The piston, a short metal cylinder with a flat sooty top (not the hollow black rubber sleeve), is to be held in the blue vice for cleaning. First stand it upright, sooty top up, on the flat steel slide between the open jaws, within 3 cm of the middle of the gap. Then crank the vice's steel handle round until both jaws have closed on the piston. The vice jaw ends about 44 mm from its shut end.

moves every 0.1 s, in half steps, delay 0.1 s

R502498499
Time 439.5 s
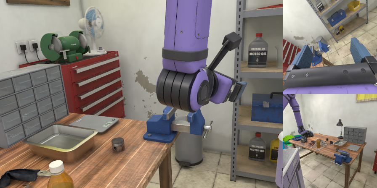C518 R545539390561516578571534438094e535429344

R502498499503502501500
R501500502503506503500
R497504505508512504500
R495506510513516506500
R489508512515522508500
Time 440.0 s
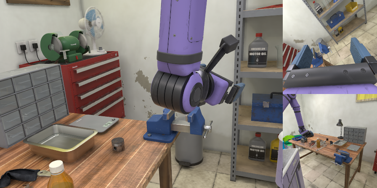C518 R545540391565514574566538435094e534430345

R487508513518528509500
R487510513520530510500
R489510512520528510500
R489508512520530508500
R491506511521530508500
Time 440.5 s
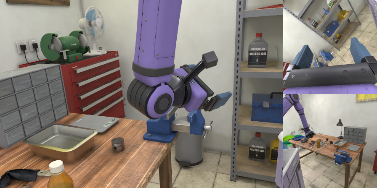C518 R541543395582509557544555429094e527438349

R491506511521530508500
R490506509520530508500
R490506508520530508500
R492504507521530508500e490522522
R493504504521530508500e493520523
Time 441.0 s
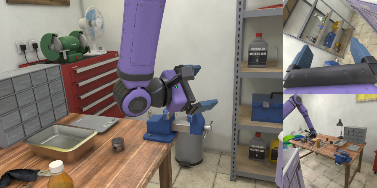C518 R537545398594506533519571432094e522446353

R495506504520530508500
R493504504520528508500
R493504504522528510500
R496504501522530510500
R496504501520530510500
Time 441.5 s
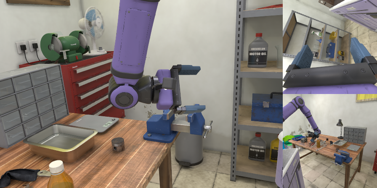C518 R535547399599510507495584446094e520450358

R496504501520528510500
R496506501520528510500
R496506501520530510500
R496506501520530510500
R494506502520528510500
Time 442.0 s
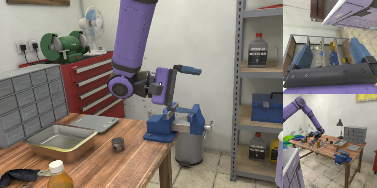C518 R533549400596520482475591468094e520452362

R494506502520528510500
R494506502521530512500
R494506502521530512500
R493506504520530510500e512494517
R491508505518530511500
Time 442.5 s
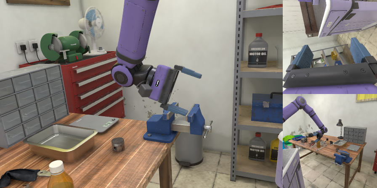C518 R530552400585535462461592496094e522451365

R490508508519528513500
R488510508521528512500
R487510511521530512500
R485510513518530511500
R484512516520530510500
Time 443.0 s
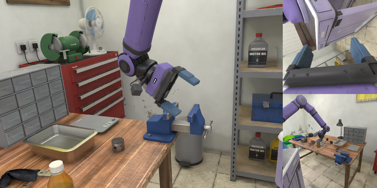C518 R526555403568552448454585525094e525450369

R482514516520530510500
R479514520520530510500
R478514522520530510500
R475516525521530512500
R473518528520530510500
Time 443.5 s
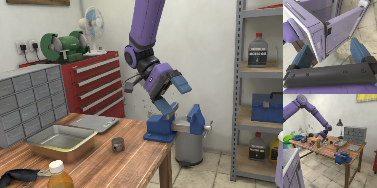C518 R520559409547567443459574553094e526450372

R471518528520530510500
R468520531522530510500
R465520535522528510500
R464522537522528510500
R463522540522530510500
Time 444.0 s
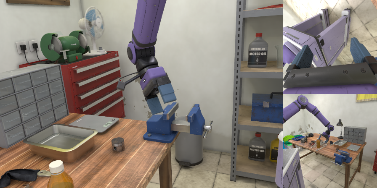C518 R510565418525581448471558576094e526451374

R461522542522530510500
R460524545522528510500
R458526545524528509500
R456528546524528509500
R455528549524528509500
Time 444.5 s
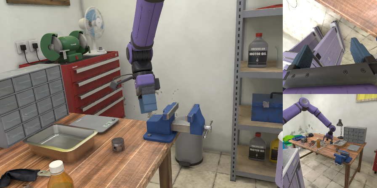C518 R499573430506592462491538592094e524456377

R457526548522528510500
R455528549522528510500
R456530550524528509500
R457530548525528511500
R458530545523528511500
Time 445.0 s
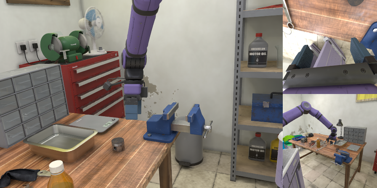C518 R486582444491598483515518597094e520464378

R458530545521528512500
R459532543521530512500
R463532542521530512500
R468532536519530513500
R472532530518530515500
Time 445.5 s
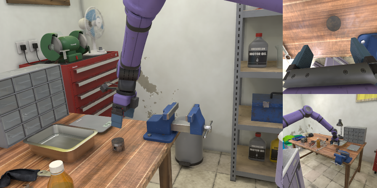C518 R475591457479598506540503591094e516474379

R476530525513528515500
R483524518511526513500
R489520510508520510500
R493510504504514507500
R499504503504508505500
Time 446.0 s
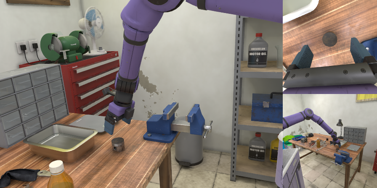C518 R470598462472594521561500580094e514481380

hold
hold
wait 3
R504494499
hold
hold
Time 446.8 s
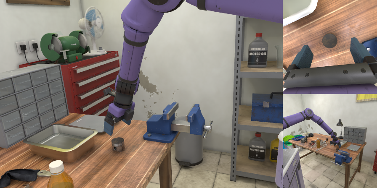C518 R469599463471593523562500578094e514481380

R501500497
R499508498
R497522499
R496544499
R494558500
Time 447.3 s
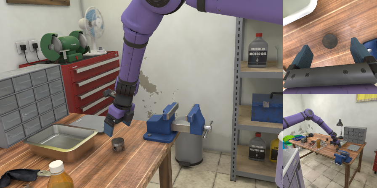C518 R469601463471593523562500578094e514483381

R494558502
R494548502
R496532501
R498516501
R500504500
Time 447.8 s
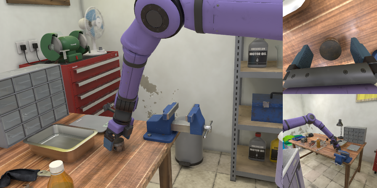C518 R467615463471593523562500578094e513495384

hold
hold
R502498499500500500460
R502498499500500500460
R502496499500500500460
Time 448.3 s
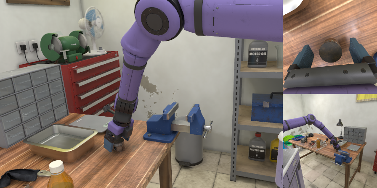C518 R467616463471593523562500578079e513496385

R502496499500500500460
R501498497500500500460
R501498497500500500490
R502496499500500500490
R502496499500500500490
hold
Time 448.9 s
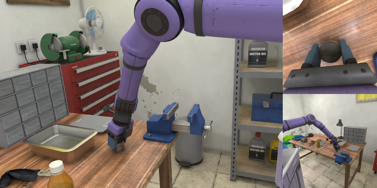C518 R467616463471593523563500578048e512496384

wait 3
R502486499
R504474499
R504454499
R506434500
R518422505500498500500
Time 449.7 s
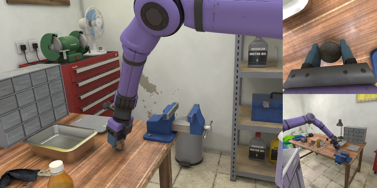C518 R467611463471593523562500578048e513492383

R530416509500496500500
R546418512500496500500
R559420514500494500500
R569428517500492500500
R575436522498492501500
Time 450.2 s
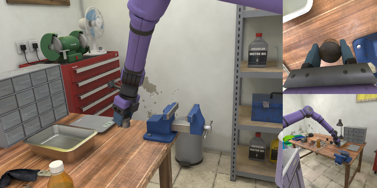C518 R476590466470593522560500580048e519473383

R579450522498492501500
R586464524500492500500
R590480525500490500500
R597490527500490500500
R599496526500490500500
